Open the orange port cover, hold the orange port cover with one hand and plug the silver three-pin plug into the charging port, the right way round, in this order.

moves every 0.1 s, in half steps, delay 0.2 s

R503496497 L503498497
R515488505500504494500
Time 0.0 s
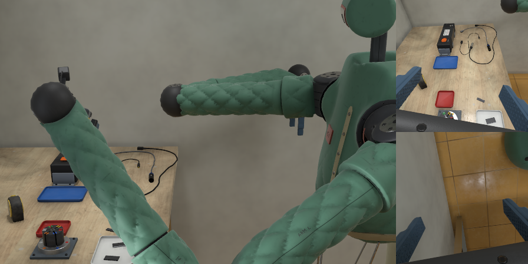C517 R597649745500600500508500400110e484603698 L423584556493544589596528494110e508647467

R534474515504512486500
R556452526508520475500
R575428536510526465460
R576408540515530459460e512570505
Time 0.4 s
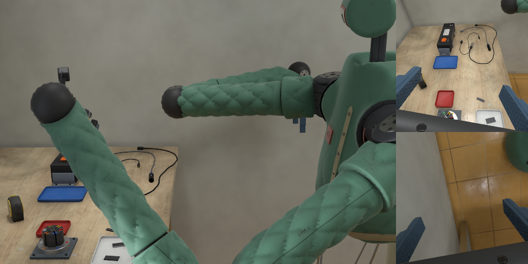C517 R604643749511599502499502400110e486607701 L423584556493544589596528494110e508647467

R569388541521534451460e520588499
R552372537527536445460e521600487
R534360531531536441460e524608482
R510360523536532440461e528620471 L502504509495496504500
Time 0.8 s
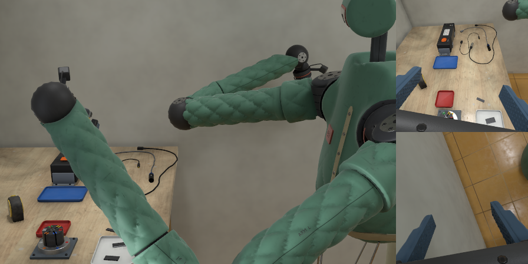C517 R618620758546588509478521405070e492623705 L423584556493544589596528494110e508647467

R484362519539528438500e541638465 L501512526489490509500
R458368512545526435500e526624438 L501522544480484517500
R436384505549520434500e498588402 L501530560474476525460
R422406495546512437500e493580385 L501532560475474529460
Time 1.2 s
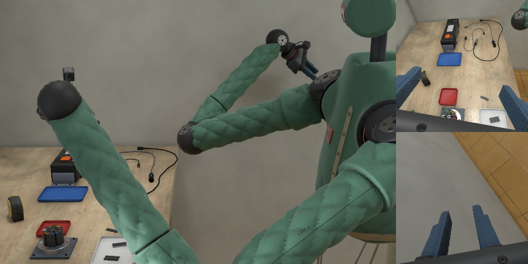C517 R615591762582555516477558422031e498646700 L423587562484551585594534498110e508646467

R421432491541504444500e533612409 L501526554479476531460
R421446491538500446500e577644442 L503520553483476533460
R423464490535496449500 L504512554489478533460
R420478487534492450500 L503508556494480536474
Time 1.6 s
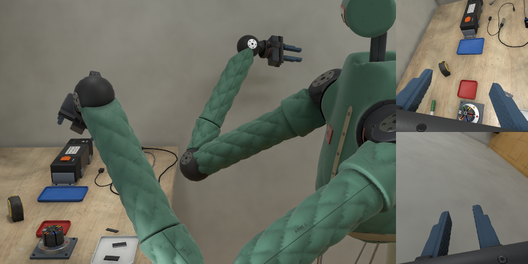C517 R597574761597508522504584447031e505667684 L422594575456557570583555507062e508647468

R420486484531490450500e603618451 L502506551498484538500
R418494481529488451500e578590428 L500504550504488539500
R416500479527484451500e581582428 L499502548508492538500
R416506479522482449500e618592454 L500500550511496538500
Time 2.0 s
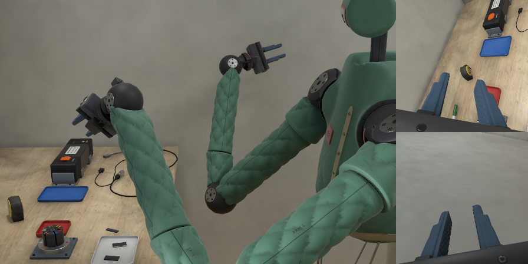C517 R579571758591467526540586469031e525692674 L422596587434542562563576516036e510654472

R418516481520478449500e649596478 L502502551514504538500
R419522482517476449500e661586488 L502504551516510537500
R411528479515474447500e668574493 L499508545511516538500
R404532474513472444500 L499510535504520539500
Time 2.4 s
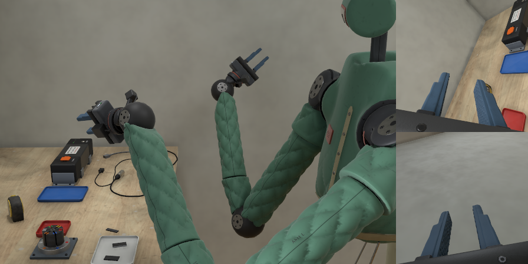C517 R560575754567432531573568491031e553711667 L422597599427517566540589523036e515666480

R400538472509470443500 L501512526497524539500
R389548472505468438500 L504506520487524540500
R378560468502464432500 L506500513474522543500
R372568465500462432500e644506521 L509500511463518540500
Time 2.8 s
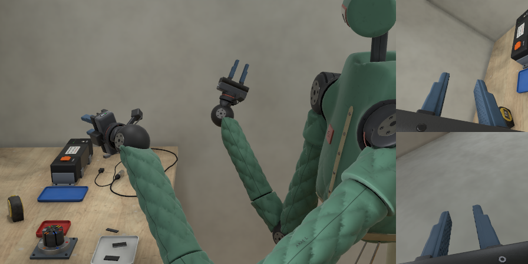C517 R537584748524410536594531514031e590721667 L422599606436498577515598515036e516664473

R374570463498462436500 L508500509456514535500
R377568461496464440500 L508504512454516529500
R380568458496464443500 L509508513453518525500
R380570452497462444500 L509516513449520520500e466370476
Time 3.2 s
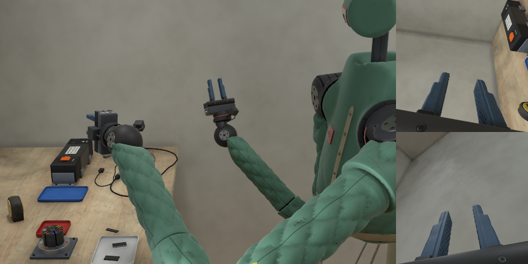C517 R510600741470412537590486541031e616721672 L423600609446507584488598484036e509638458

R382572448499462446500 L510524515448524513500e467388499
R384572444499460446500 L513530521450530506500e468394509
R384572439501456446500 L511534522453534501500e465412530
R390570436504456449500 L512536524459538493500e467454547
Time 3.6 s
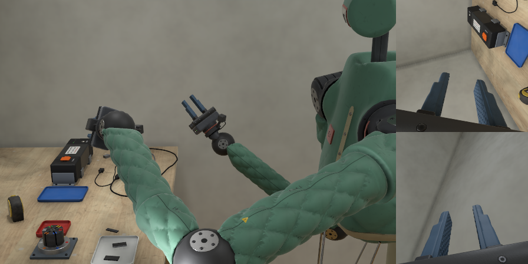C517 R483616730429434524563456564031e626717685 L425606613460533585471584453036e502612456

R393570436505454451500e494430653 L512536526464542483500
R403562439508456454500e480416662 L511530528473540478500
R415554447509458458500e468404659 L508522525484534475500
R424550452510460460500e453400642 L507518523491530474500
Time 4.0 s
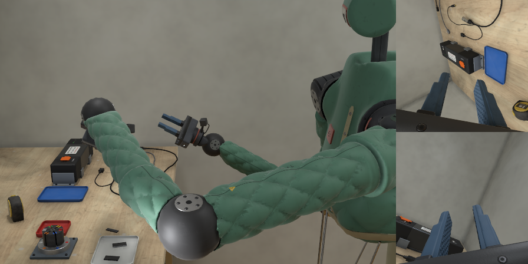C517 R460632716407463495520439576031e627702715 L426614619489558581464574443036e495605468

R423550453511454454500e427408621 L504514526495530467500
R417554455513448447500e391428588 L500512531499530459500
R421550463516450444500e374434571 L497512534504526455500
R431542475520454443500e373408580 L496510535509522455500
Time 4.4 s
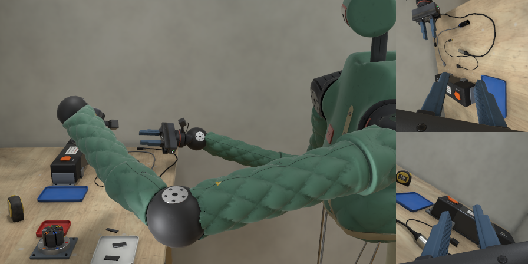C517 R442646707408497462473435570031e612685739 L426618625523559577471580448036e489609484

R447530485520460446500 L495508531512520458500
R465518490518470450500 L497502527511516464500
R478514493519478455500 L497504521510512468500
R482512494520480456500 L497502518510510468500
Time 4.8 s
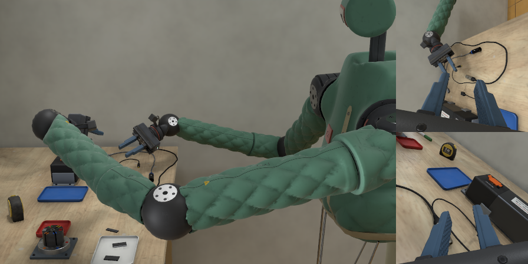C517 R429655702429536440431447549031e590664755 L424621633551542575490590457036e486616503

R488514495522484455500e402460499 L494508518511510467500
R493514492523486454500e401496474 L493512519512510468500
R497514490526488454500e400486475 L494510521514510467500
R505510496531492453500 L496512520514508464500
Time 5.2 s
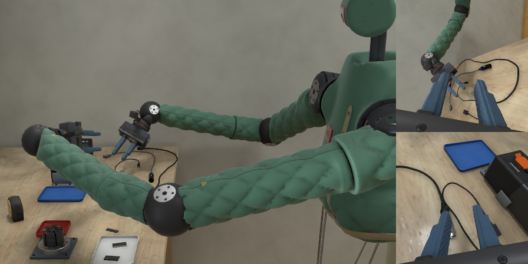C517 R426660701455566440411468532031e572653758 L422623637565521573510593465036e486622518

R516506500534494450500 L497516518517508462500
R518500506532498457500 L499516514517508467500
R516498510526500469500 L502512511513506475500
R512496508517500483500 L504504505507504486500
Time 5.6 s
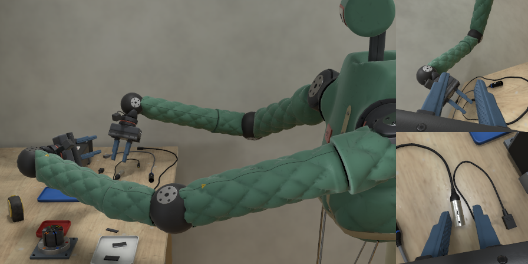C517 R428662701484589457403494523031e556644756 L421627642572494569532591474036e488629533

R507496502508500493500 L506500500
hold
hold
L503496497
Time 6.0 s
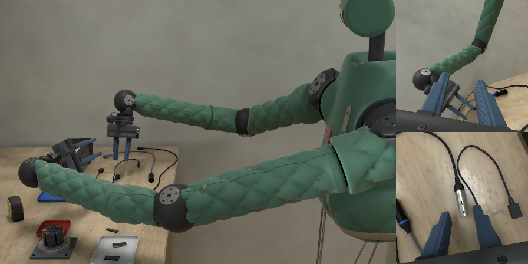C517 R429662703491593464403500523031e552642756 L421628643572488568538590476036e489631537

R502496499
R503494497
R505492496
hold
hold
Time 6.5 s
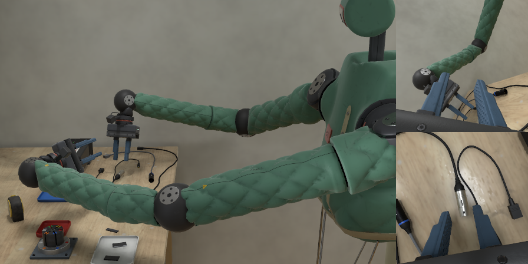C517 R429662702491593464403500523031e552642756 L421628643572488568537590476036e489630537

R502496499
hold
R502504499
R502526496
R500546494
R500546494
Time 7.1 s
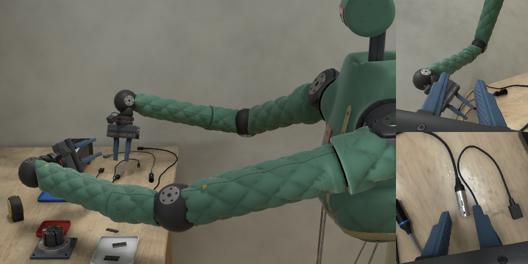C517 R429665702491593464403500523031e553643756 L421628642572488568537590476036e489630537

R502536496 L503496497502500499500
R503524497
R502514499500500500500
R502508499
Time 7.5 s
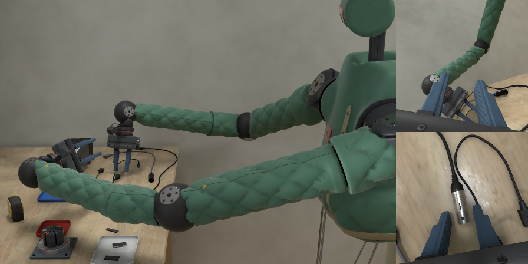C517 R429674702491593464403500523031e554646755 L420628642572487568538589476036e489631538

R502504499
hold
hold
R503496497500500500469
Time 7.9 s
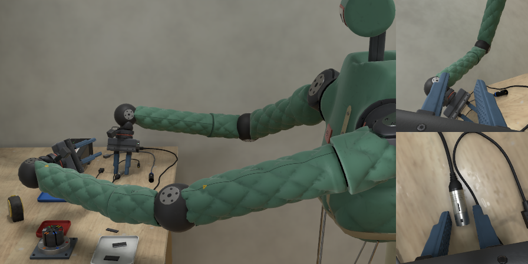C517 R429676702492593464403500523031e554646754 L420628642572487568538589477036e489631538

hold
hold
R503496500
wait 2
R503484497 L511494501
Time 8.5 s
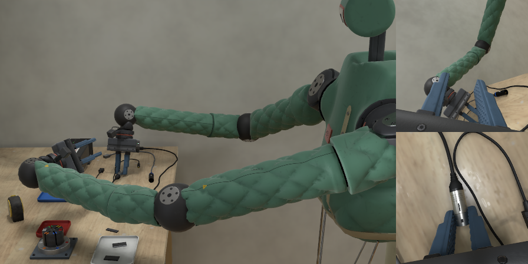C517 R429676702492593463403500523018e554646754 L420628642572487568538589477036e489631538

R502468496 L516490507500500503500
R503450492497496503500 L522488510500502503500
R508438485494490505500 L525486513500502503500
R513434478489484509500 L524486516500504506500
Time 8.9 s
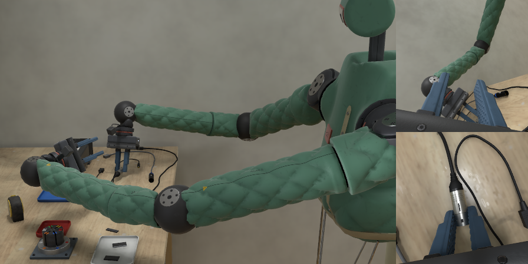C517 R429670701491592463402500522018e553645755 L423627644573488567537590476036e489631536

R515432471486476515500 L524484516500504506500
R517438464483474517500 L523486517500506506500
R519442460482474516500 L519490513499506508500
R522444458482474516500 L517490514499506508500
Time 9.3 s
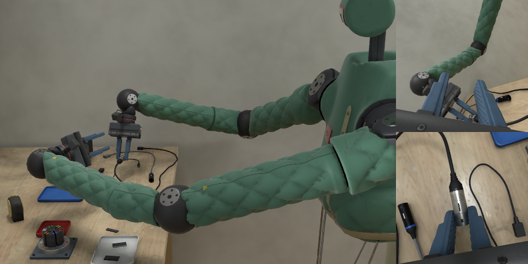C517 R432657695489587453401491506018e554644756 L427625648575491565533591475036e489631538

R523444454483472517500 L517492514499506508500
R527448451483472517500 L521496516499506508500
R527448448482474516500 L524498516499506508500
R527448448482474516500 L526500518500506506500
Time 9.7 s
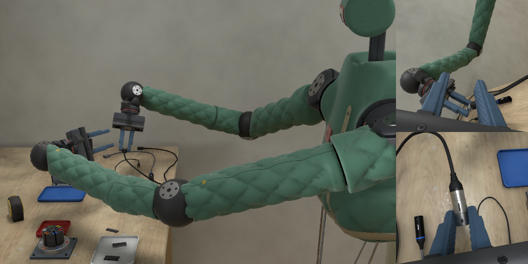C517 R436645685490579440403479488018e555646755 L431624652579496562526593473036e489628541

R527448451483472514500 L527498516501504504500
R526446454483472514500 L529498515500502503500
R525448455483474514500 L526498512500502503500
R521456463486480515500 L522496513
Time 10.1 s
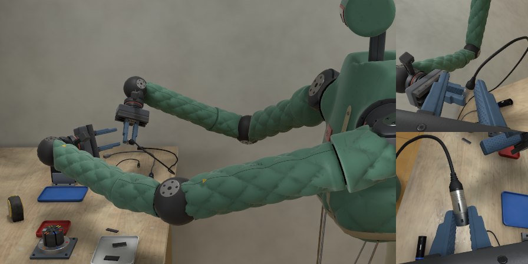C517 R442635675495570428411465472018e552649752 L436624656581499559521593472036e489629542

R516464476491486511500 L518496508500500503500e497490524
R510478487494492505500 L512496505
hold
L503498497
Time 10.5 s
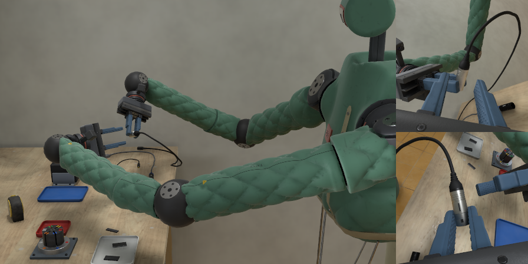C517 R445628669498564423417456465018e550651750 L439624659581501558520594471036e489629541

hold
hold
L515496505502502499500
L529496515
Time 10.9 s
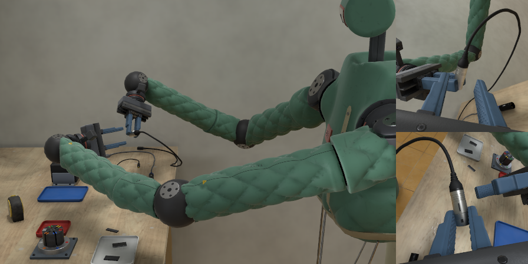C517 R445628669498564423417456465018e550652750 L439624658581501558520594471036e489629541

L539496524
L541494526
L533496520
L523496512
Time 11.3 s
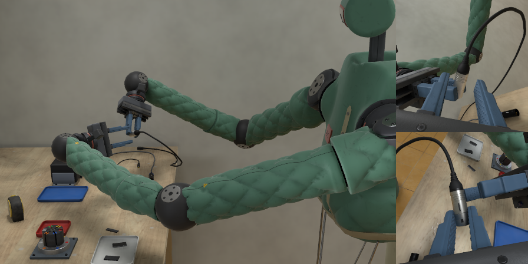C517 R445628669498564423417456465018e550652750 L446624664582500558520594472036e490633541

L514496507
L507496502
L504498499
R503496497 L504498499500500500464
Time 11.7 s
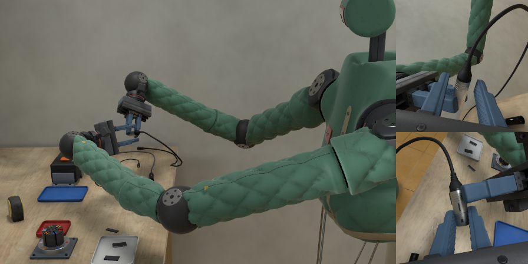C517 R445628669498564423417456465018e550652750 L449624666582500558520594472036e491634541

hold
hold
hold
hold
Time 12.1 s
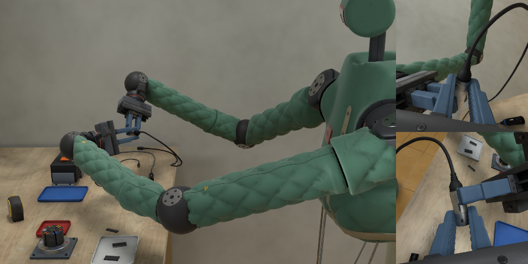C517 R445628669498564423417456465018e550652750 L449625666582500558520594472018e491634541

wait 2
L505494496
L506492495
hold
L505492496
hold
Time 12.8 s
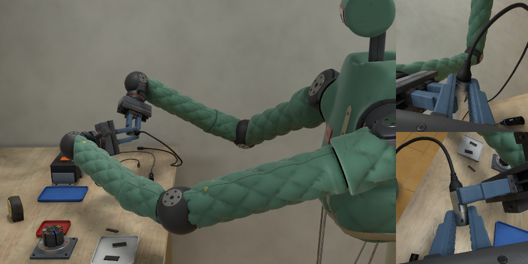C517 R445627669499563423417456465018e550652749 L449624666581500558520594471018e491634540

R500498500502500499500
R503496497500500500500
hold
hold
hold
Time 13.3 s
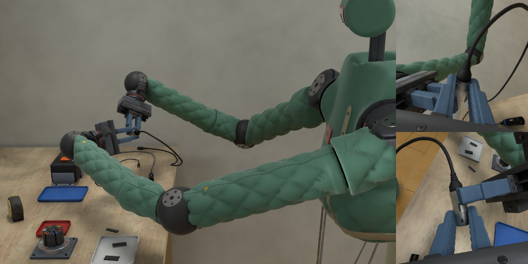C517 R445627669499563423417456465018e550652750 L449624666581500558520594471018e491634540

R502498499
R503496497
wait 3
R503498497500500500529
hold
hold
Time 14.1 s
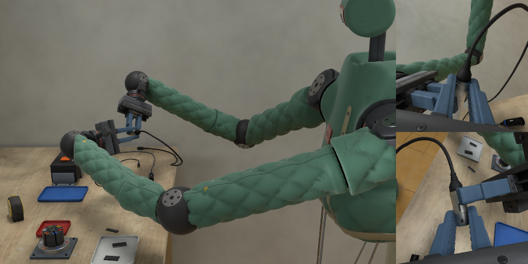C517 R445627669499563423417456465018e550652750 L449624665582500558520594471018e491634540

R502496499
hold
R502486514
R500472534
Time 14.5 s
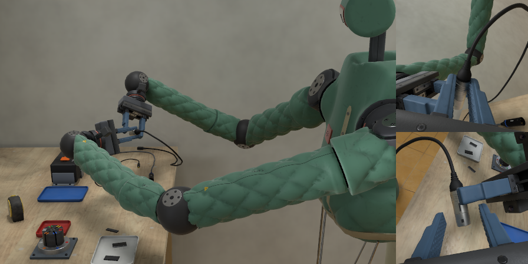C517 R445627669499563423417456465047e550652750 L449624666582500558520594472018e491634540

R495466544507502499500
R487470540519508497500
R475482529527512498500 L498496494500496497500
R466490521533514498500 L491494492498492491500
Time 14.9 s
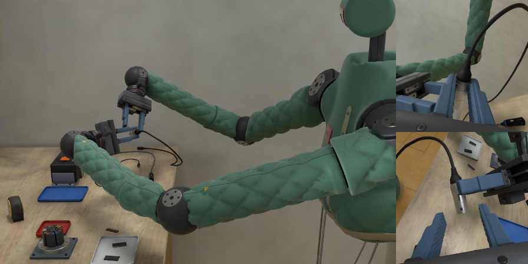C517 R444622676498566425417458465047e549645753 L449624666582500558520594472018e491634540

R458498512533514498500 L484494490497486484500
R452502512531514497500 L479492491496482483500
R447506511533516498500 L476492494496480480500
R441508508533516498500e443474473 L475492498495480478500
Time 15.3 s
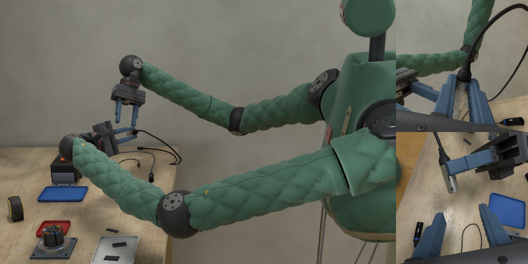C517 R435622681493582443412468465047e540637752 L446624664577495564530591472018e491637536

R436510505533516498500e441458477 L473494499495478478500
R434512503533514498500e438460471 L473490499494478481500
R432514503533514498500e437460467 L472492498493480480500
R429518500533516498500e436458462 L470492499495480478500
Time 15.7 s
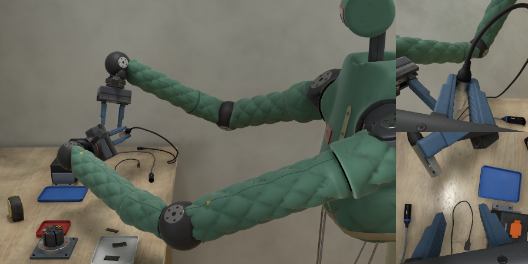C517 R421625683490593465408478469047e529628747 L440623664564487575548584474018e493642531

R430520502534516500500e433470452 L471494503496478480500
R432522500534514500500e433476447 L470494505494478481500
R435524498533514498500e437462451 L469494503493480480500
R436522499533514498500e438466446 L471492503495480478500
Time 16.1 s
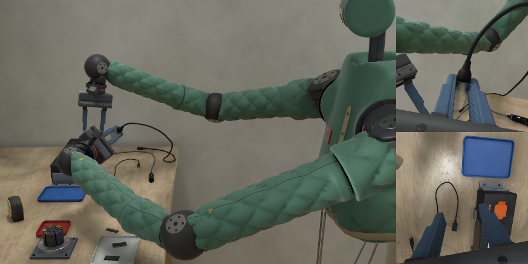C517 R405630684489599491404487475047e516620739 L433622665549481585564574479018e494645527

R442524500533514498500e440482439 L471492503496478480500
R446526499533514498500 L469494503494478481500
R453526501533516498500 L469494503494480481500
R459528501534516500500 L469494503495478478500
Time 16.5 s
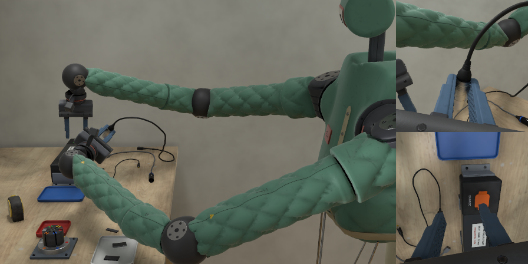C517 R391636684492598516401495484047e504614728 L425621666532479592577562487018e494646523

R469528503534514500500 L470494502495478478500
R478528505533514498500 L470494499494480481500
R487522506527512498500 L474494501494482484500
R495516504523508499500 L480496498497486487500
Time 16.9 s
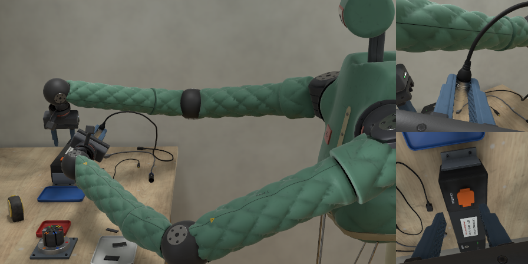C517 R383642686497591541400499495047e496612718 L418621667514479597587548498018e494646519

R501510502513506500500 L490496498498492491500
R503504497506502500500
R503498497
hold
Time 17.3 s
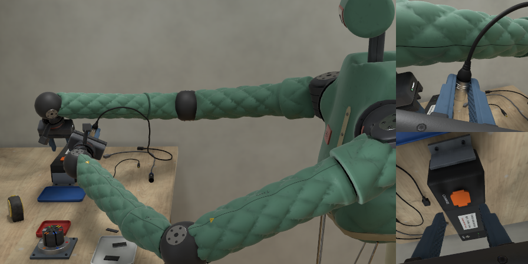C517 R381646687501585553400500501047e494612714 L414621667504481598591541504018e494645517

hold
R503514513
R504532526500502500500
R504536526 L502496499
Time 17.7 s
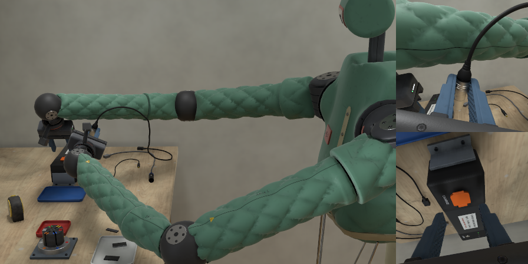C517 R381647688501585553400500501047e495613715 L414621667504481598591541504018e494645517

R503528516
R504520507e495508488
R504514502
R503504500
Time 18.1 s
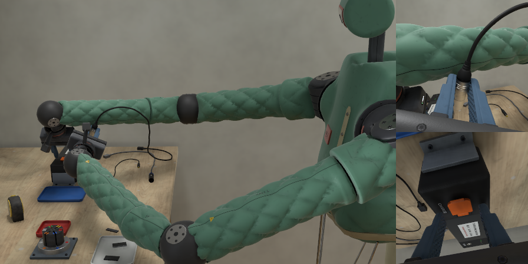C517 R381655692501585553400500502047e496616716 L414621667504481598591541504018e494645517

R503502500
hold
R502498499500500500479
hold
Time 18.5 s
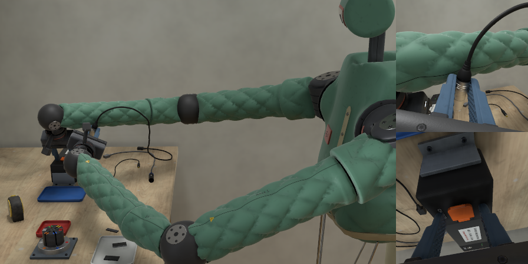C517 R381656692501585553400500502047e496616717 L414621667504481598591541504018e494645518

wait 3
R502498499500500500492
hold
hold
R502496499490500501500
R502494499480500501500
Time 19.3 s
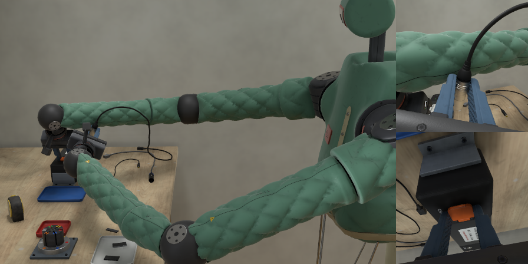C517 R381656693501585553400500502032e496616716 L414621667504481598591541504018e494645518

R503492500472500501500
R503492500466500500500
R503492500464500501500
R503492500464500501500
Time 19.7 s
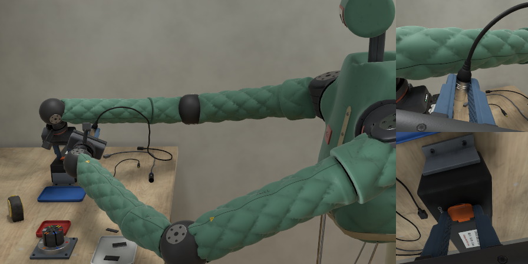C517 R381655693501593537400501502032e499618720 L414621667504481598591541504018e494645517

R501492502466500500500
R501492502464500501500e502508499
R501492502464500501500
R503492503464500501500 L503496500502498499500
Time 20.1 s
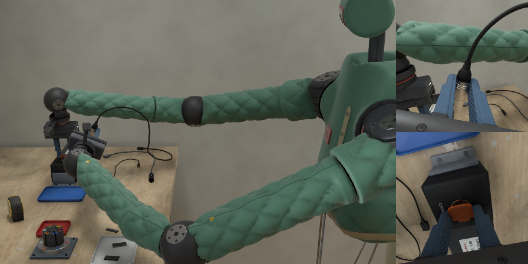C517 R381654693501600510400501501032e502620723 L414621667504481598591541504018e494645517

R503492503464500501500 L497504505500494494500
R503492503467502502500 L492514512497488490500
R501492504464502501500 L487524519496482483500
R502492506464502501500 L483528523495480478500
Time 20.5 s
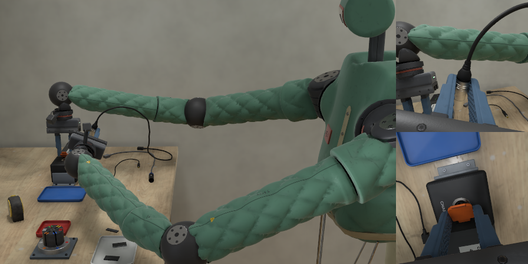C517 R381653694501598481400501501032e505624725 L413622668500482598592538507018e495646518

R502494506464502501500 L481534527493478477500
R502494506467502502500 L481532527495476478500
R502494506467502502500 L481534524495476478500
R502494506464502501500 L481534524493478477500
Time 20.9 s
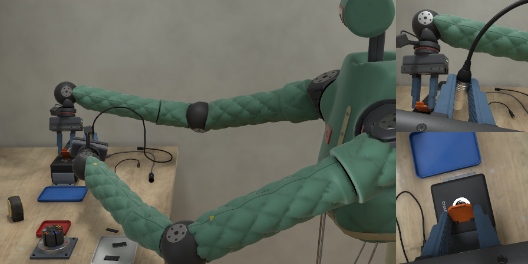C517 R381652695500589454400501501032e507628725 L409629674483487598595524520018e494645519

R502496506464502501500 L484532521493478477500
R502496506466502500500 L487532519493478480500
R502496506466502500500e482506473 L488526513493480482500
R502498506466502500500 L492520509495484485500
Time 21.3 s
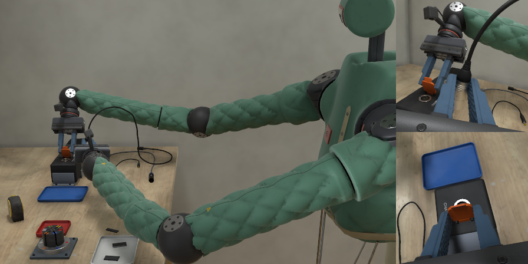C517 R381652696500572431400501501032e507633724 L404638680465496594593508535018e491639521

R502498506466502500500 L497512505497490490500
R502498506467502502500 L500508503498494494500
R503498503472502501500 L500500500499496496500
R503498503480502501500
